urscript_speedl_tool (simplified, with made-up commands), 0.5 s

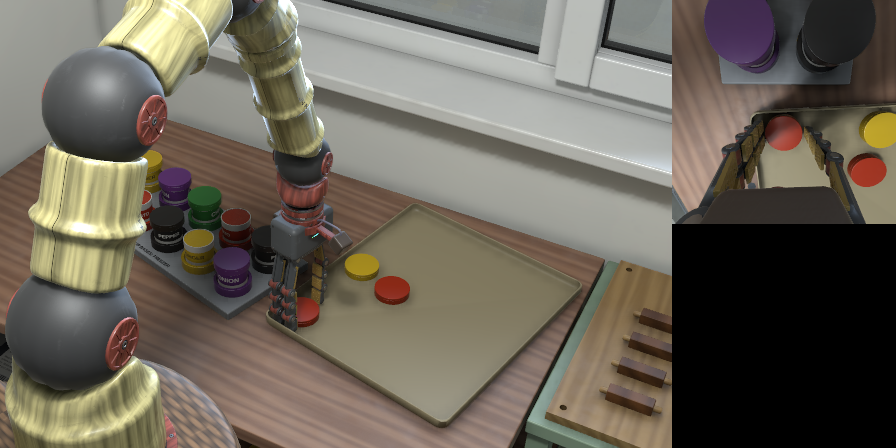R -31 1088 1222, 0 100 -2, 65 2 76, 65. Base. Camera 1117, 1 60 80, 100 -2 0

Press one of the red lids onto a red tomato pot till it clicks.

speedl(in_tool([0.001, 0.000, 0.004, 0.00, 0.00, 0.00]), a=5)
rq_move(162)
set_base([0.000, 0.000, 0.000])
